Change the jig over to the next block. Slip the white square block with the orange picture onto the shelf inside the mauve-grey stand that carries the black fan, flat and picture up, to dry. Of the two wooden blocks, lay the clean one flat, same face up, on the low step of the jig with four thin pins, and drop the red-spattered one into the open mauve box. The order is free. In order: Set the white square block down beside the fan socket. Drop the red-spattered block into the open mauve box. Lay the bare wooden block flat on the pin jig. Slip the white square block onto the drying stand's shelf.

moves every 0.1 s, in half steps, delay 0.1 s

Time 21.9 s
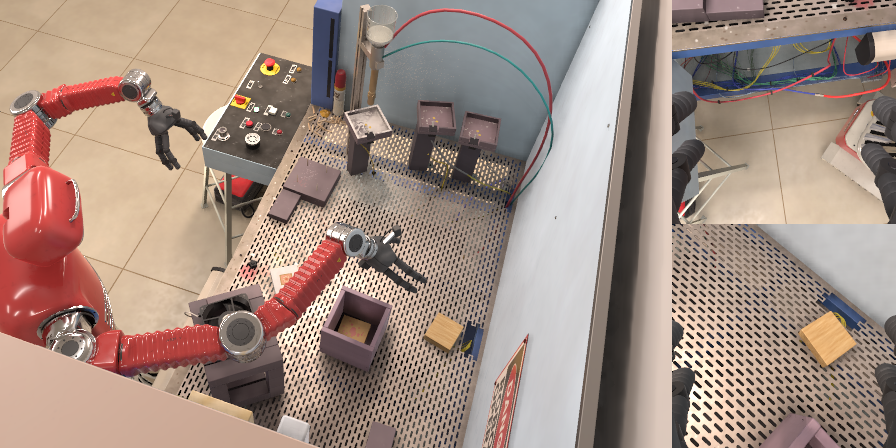C555 R566865470570570515538482409126t518426647i518574647m482574647r482426647e469837402 L411874568554579470452500412114t518565647i518435647m482435647r482565646e302855582

R500536500e510564498 L499538497e497532503
R498536499e509572500 L498538499e497532503
R498530499e508570501 L498532499e497530503
R496518498e507562503 L498522499e498528504
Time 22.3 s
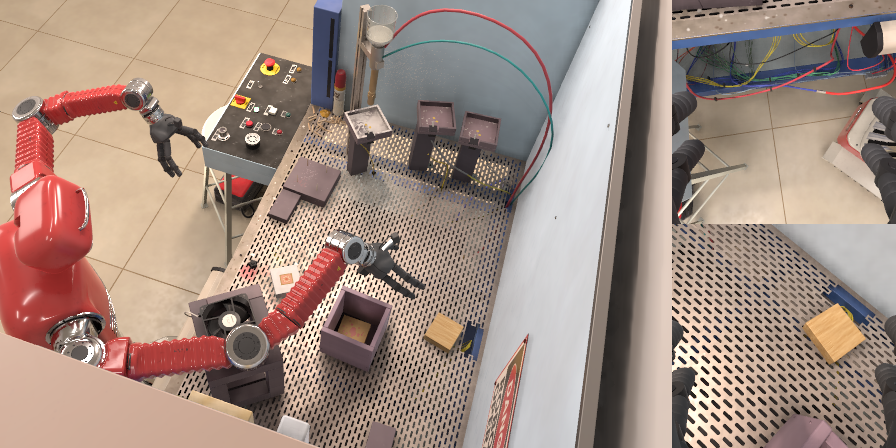C555 R566871470570570515538482409126t518426647i518574647m482574647r482426647e471847402 L411881567554579470452499412114t518565647i518435647m482435647r482565646e302860583

R501500498 L503508499e500506500
Le506516501
hold
R498498499
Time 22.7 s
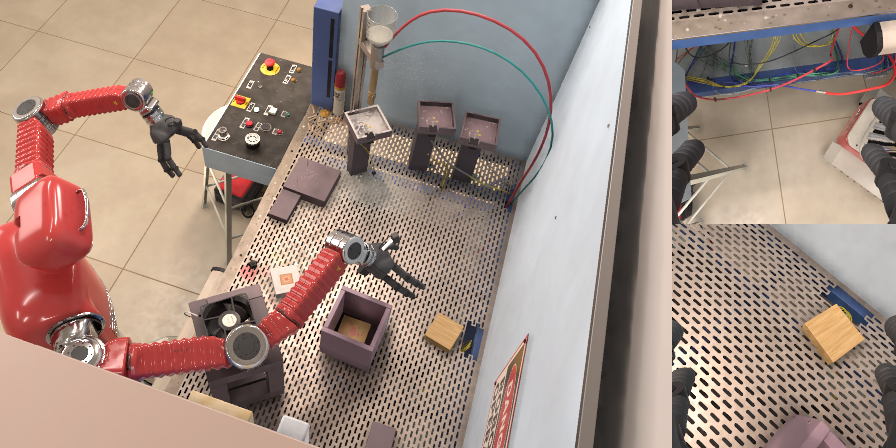C555 R566871470570570515538481409126t518426647i518574647m482574647r482426647e471847402 L411881568554579470452500412114t518565647i518435647m482435647r482565646e302860583

L498498499
hold
Re499486493
Re500470491
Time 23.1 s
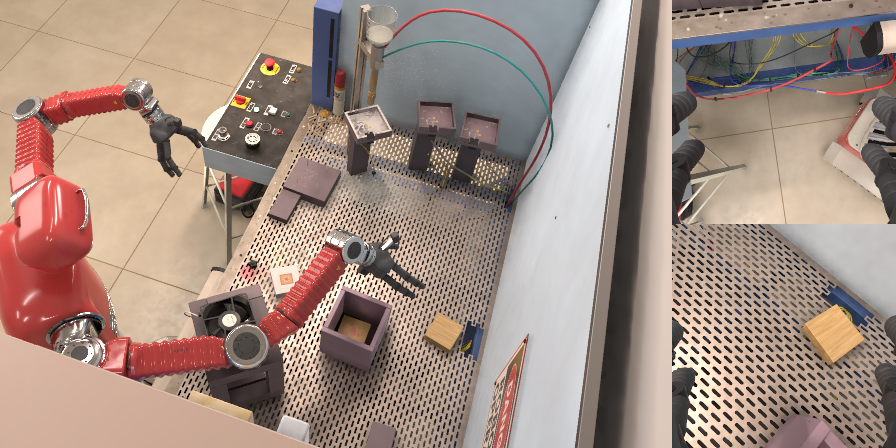C555 R566871470570570515538481410126t518426647i518574647m482574647r482426647e471847402 L411881568554579470452499412114t518565647i518435647m482435647r482565646e302860583

Re500464491
Re500468496
Re499468497
R498496499e495466496
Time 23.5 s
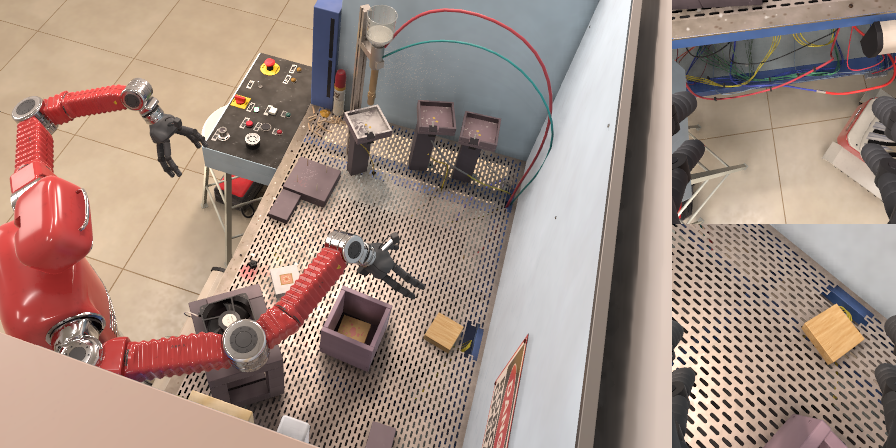C555 R566871470570570515538481410126t518426647i518574647m482574647r482426647e471841401 L411881568554579470452499412114t518565647i518435647m482435647r482565646e302860583

Re497468501
Re494466499
Re495470502
Re495470502
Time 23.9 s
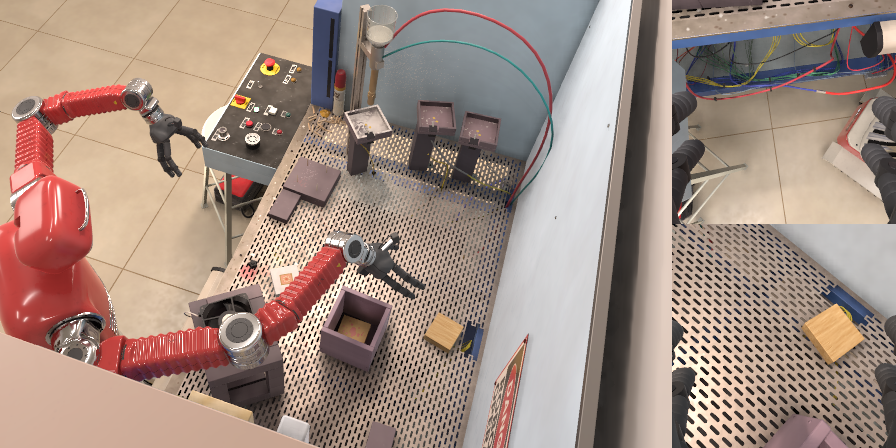C555 R566871470570570515538481409126t518426647i518574647m482574647r482426647e470834400 L411881568554579470452499412114t518565647i518435647m482435647r482565646e302860583

Re493472506 Le500500500
Re492470508
Re490468509
Re490468513
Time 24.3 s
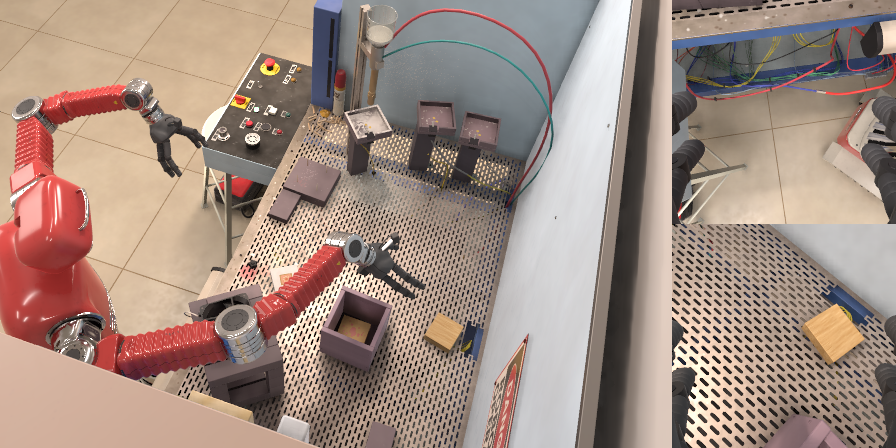C555 R566871470570570515538481410126t518426647i518574647m482574647r482426647e468826402 L411881567554579470452500412114t518565647i518435647m482435647r482565646e302860583

hold
hold
hold
hold
Re494488504 L498498499
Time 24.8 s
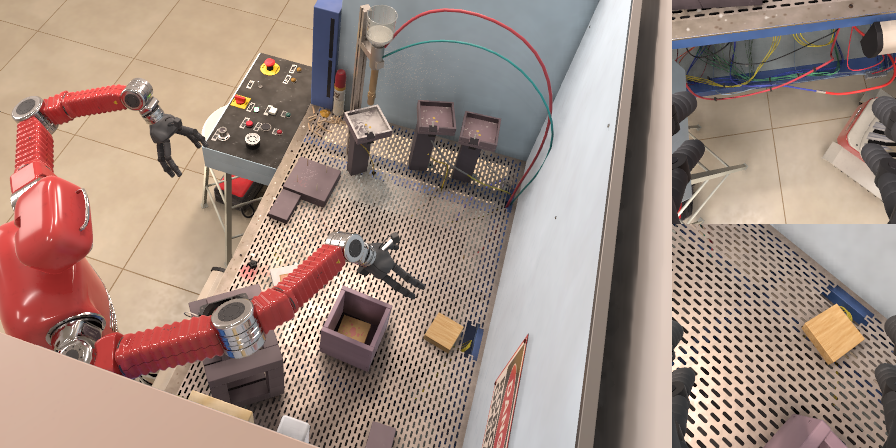C555 R566871470570570515538481410126t518426647i518574647m482574647r482426647e467824403 L411881567554579470452499412114t518565647i518435647m482435647r482565646e302860583

Re492480509
Re492478514
Re491478516
Re490480513
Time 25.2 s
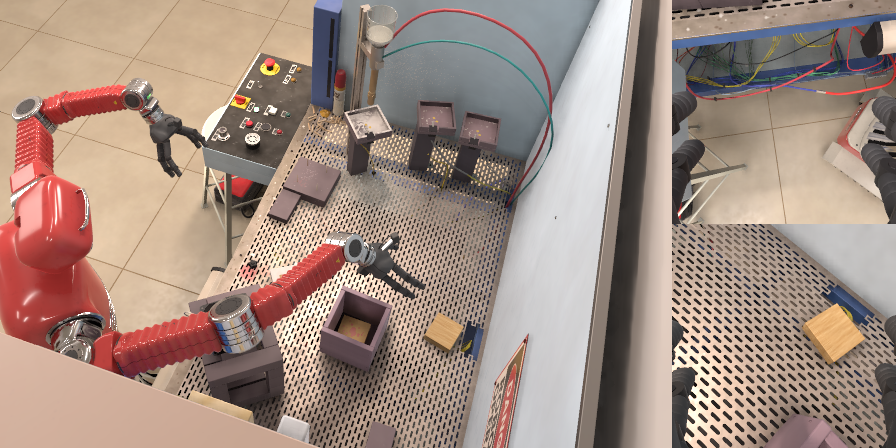C555 R566871470570570515538481409126t518426647i518574647m482574647r482426647e465819406 L411881567554579470452500412114t518565647i518435647m482435647r482565646e301860583

hold
hold
R499498497
hold
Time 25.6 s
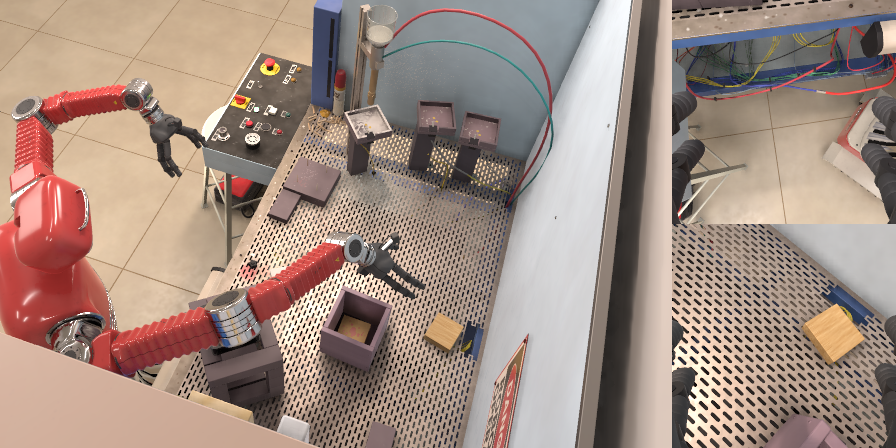C555 R566871470570570515538481410126t518426647i518574647m482574647r482426647e465818406 L411881567554579470452499412114t518565647i518435647m482435647r482565646e301860583

hold
hold
R519504478495496496500
R540514454491494490500e516534474
R556522433487492485500e521550461
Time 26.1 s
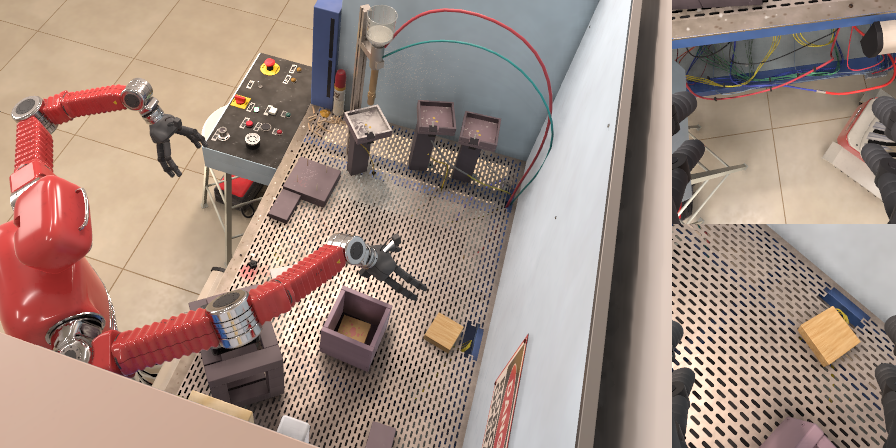C555 R569872467571569515540478411126t518426647i518574647m482574647r482426647e465819406 L411881568554579470452499412114t518565647i518435647m482435647r482565646e301860583

R560524428485490485500e521558461
R563522425483490484500e516560472 Le500500500
R563526427481492483500
R554528436481492483500
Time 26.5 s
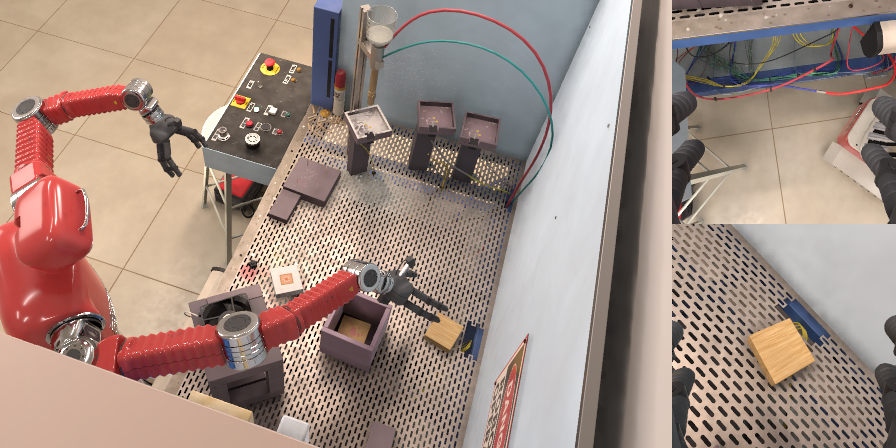C555 R582878453577563512542465416126t518426647i518574647m482574647r482426647e469830399 L411881567554579470452499412114t518565647i518435647m482435647r482565646e302860583

R543532447479490482500e508548491
R534534458479490484500e502542495
R525536467480492485500
R517530477482494486500
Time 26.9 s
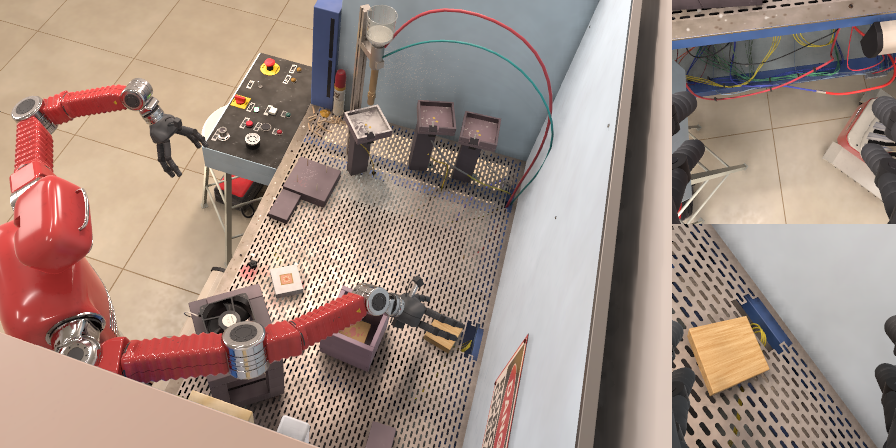C555 R591885442583555509542448426126t518426647i518574647m482574647r482426647e471839398 L411881567554579470452500412114t518565647i518435647m482435647r482565646e301860583

R512526481485494489500e503530499
R507512488492496494500e501520498
Re502508501
hold
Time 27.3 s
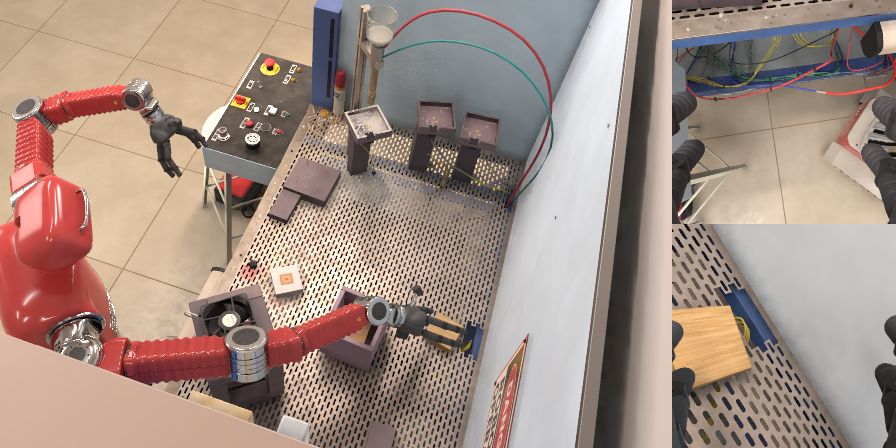C555 R594890439586550507541439432126t518426647i518574647m482574647r482426647e471845398 L411881567554579470452499412114t518565647i518435647m482435647r482565646e301860583

hold
R493488490492502508500
R486480483484502517500
R478470475477502523500
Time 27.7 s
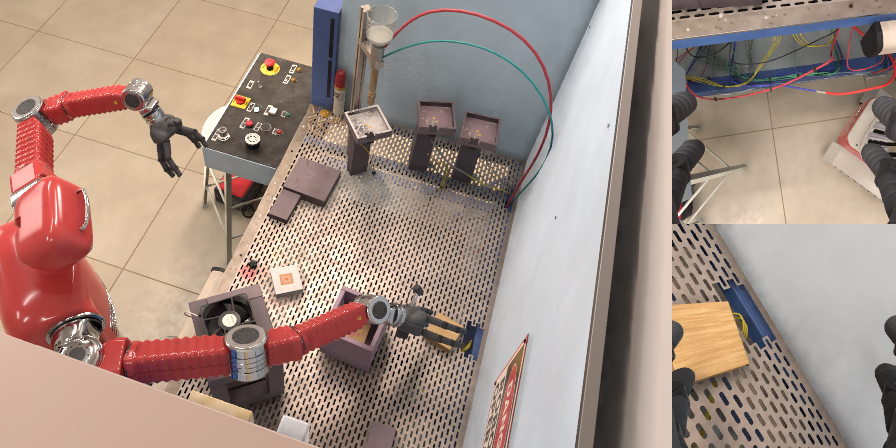C555 R593888437583555504544438435126t518426647i518574647m482574647r482426647e471843398 L411881567554579470452499412114t518565647i518435647m482435647r482565646e302860583

R472470470474500526500
R466468468472498529500
R463476469474498530500
R462480472475496533500
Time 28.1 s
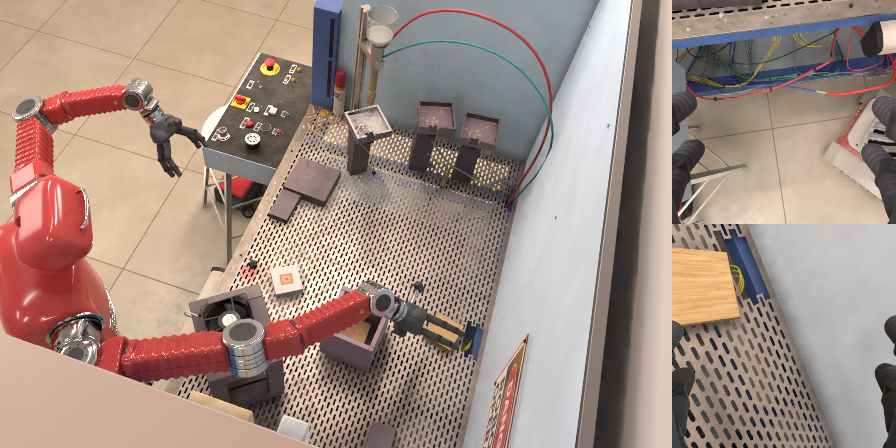C555 R587884431573568494556436447126t518426647i518574647m482574647r482426647e471839398 L411881567554579470452499412114t518565647i518435647m482435647r482565646e302860583

R463490475479496532500
R459496478481494533500
R458502477483492534500
R460504482488492527500
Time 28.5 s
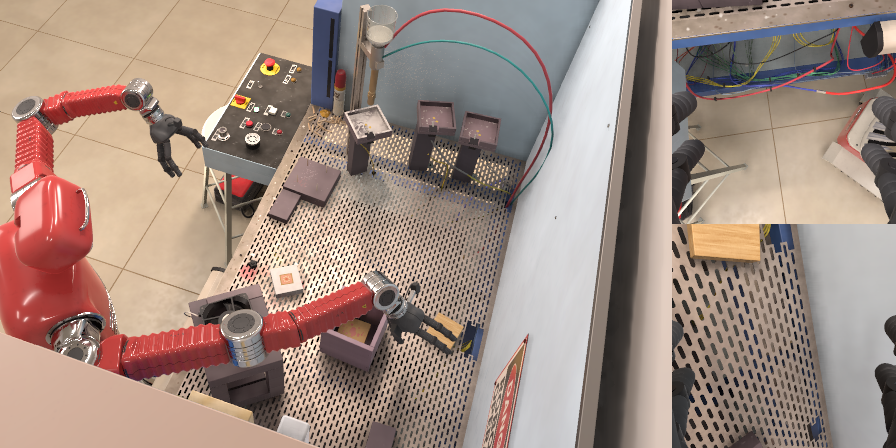C555 R579883426556582485572444459126t518426647i518574647m482574647r482426647e470837403 L411881567554579470452499412114t518565647i518435647m482435647r482565646e302860583

R464504488492494523500
R469502491496496518500
R471504501500496515500
R476502505501498512500
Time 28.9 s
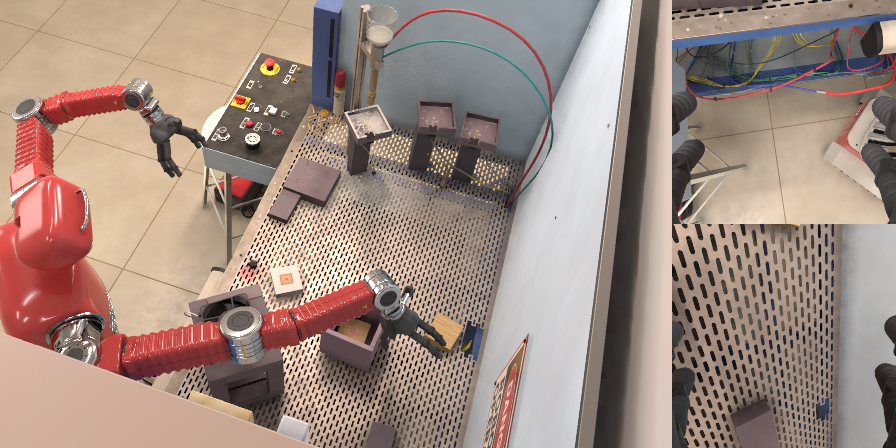C555 R571885424543589483582454465126t518426647i518574647m482574647r482426647e469837405 L411881567554579470452499412114t518565647i518435647m482435647r482565646e302860583

R483500504500500509500
R490498502
hold
hold
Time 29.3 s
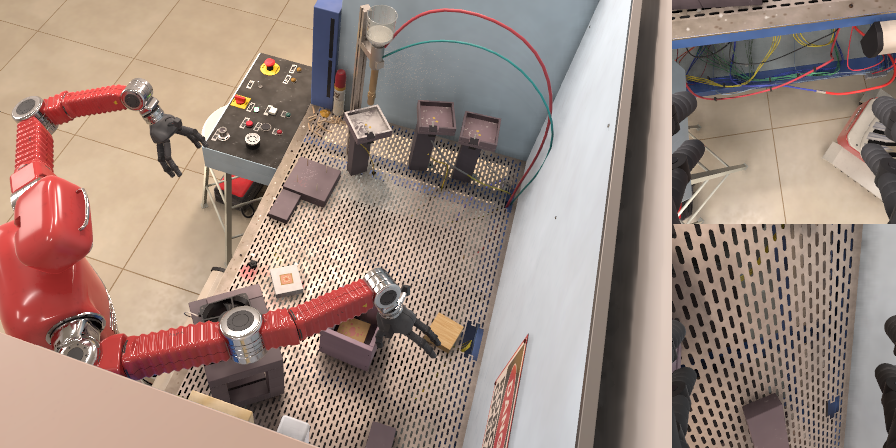C555 R569885425538591484584458465126t518427647i518574647m482574647r482427647e469836405 L411881568554579470452499412114t518565647i518435647m482435647r482565646e302860583

R498498499t500498499
R497498501
R493500506500500500500r500499499
R486500511501500503500t500497498
R484500517500500504500r500498499
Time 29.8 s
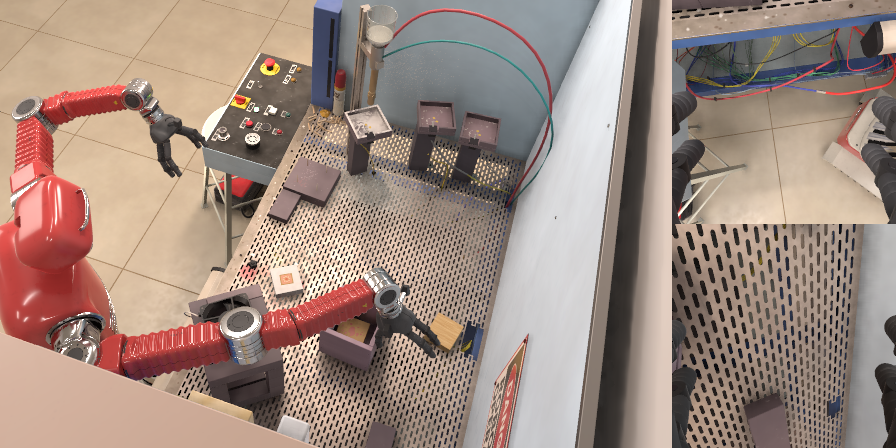C555 R568885425538591484584459465126t518428647i518574647m482574647r482427647e469836404 L411881567554579470452499412114t518565647i518435647m482435647r482565646e302860583

R483500519t500496498
R482500521501500503500t500495498
R483500519501502503500r500498499
R486500518
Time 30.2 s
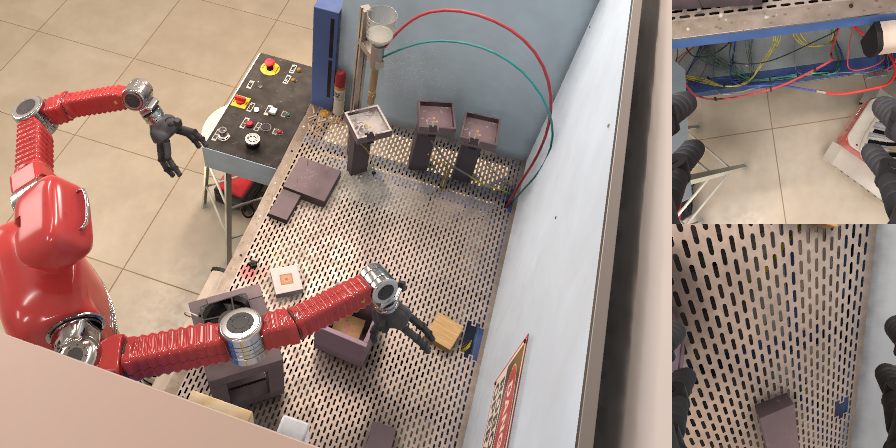C555 R565886429535592485585462464126t518427647i518574647m482574647r482426647e469835404 L411881567554579470452499412114t518565647i518435647m482435647r482565646e302860583

R488498517499500502500
R492498509t501496499
hold
R497498501500500500500
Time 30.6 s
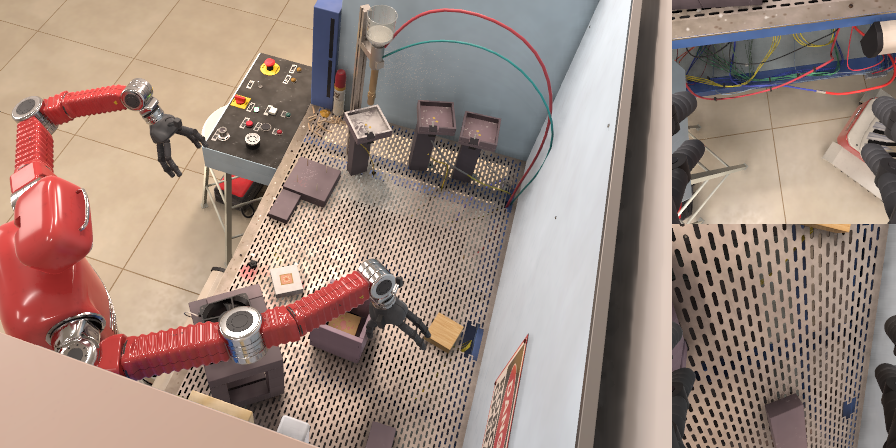C555 R563886431534593484586463464126t518425646i518574647m482574647r482426646e469835404 L411881567554579470452499412114t518565647i518435647m482435647r482565646e302860583

Rr500499500
Rt500499500
R501494503501500498500
R511484516504496491500t499500500
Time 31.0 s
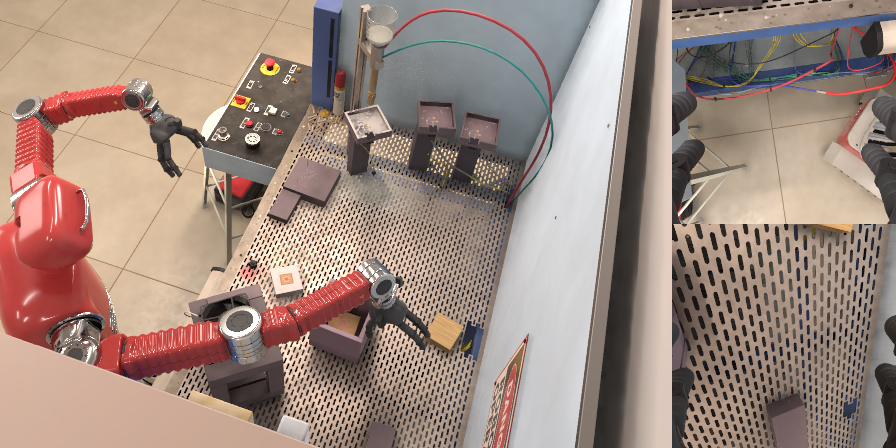C555 R563886431533593484586463464126t519424646i518574647m482574647r482425646e469835404 L411881567554579470452499412114t518565647i518435647m482435647r482565646e302860583

R522472534509490484500t500501500
R530460550515484480500t500502500r500501500
R534458561519480476500e498486504
R533462565522478475500t500501500 Le500502500
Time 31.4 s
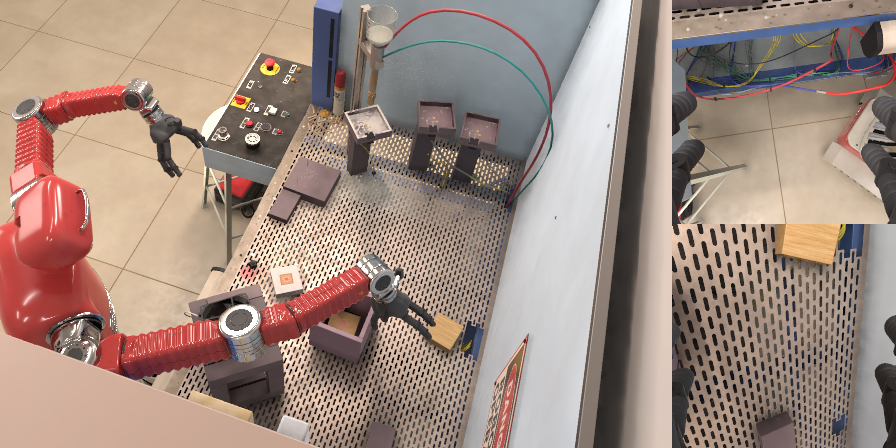C555 R568881440544590495584457468126t519425646i518574647m482574647r482426646e469833406 L411881567554579470452499412114t518565647i518435647m482435647r482565646e301860583

R529466563525476478500
R522476564525476483500
R518472569527474483500
R505472568528474486500
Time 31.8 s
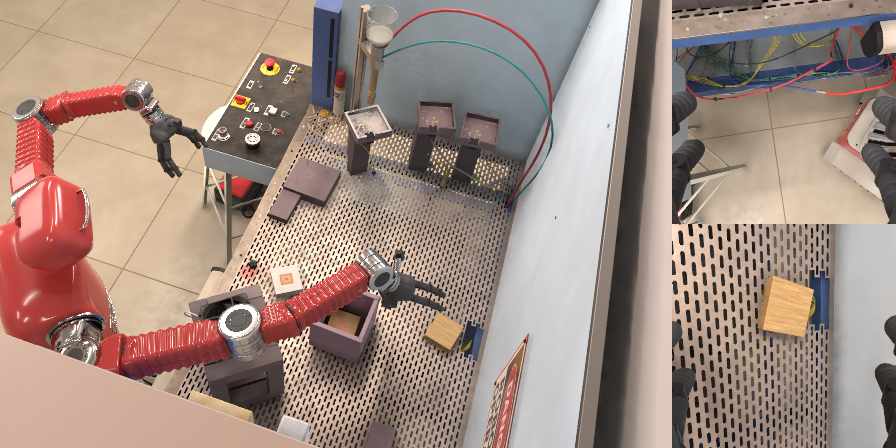C555 R574875453555582515582450473126t519426646i518574647m482574647r482426646e469834405 L411881567554579470452499412114t518565647i518435647m482435647r482565646e302860583

R499472567529472489500e501504492
R491476566527472492500
R484476563527472494500
R482480551523476497500
